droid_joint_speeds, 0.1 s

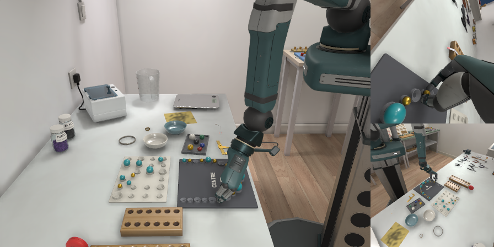R joints -58 64 116 -36 -40, 318 397 26, 38 -11 -92, 1 99 -12, 3, tips 16 34 124, 16 60 125, 7 44 68. Torso joints 769. Camera 172 1036 570, 33 -83 -44, -93 -36 -1

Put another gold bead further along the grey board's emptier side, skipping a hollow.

[0.00, 0.00, 0.00, 0.00, 0.00, 0.91, 0.002, -0.025, 0.001, 0.000, 0.024, 0.001, 0.000, 0.000, 0.011, 0.000]
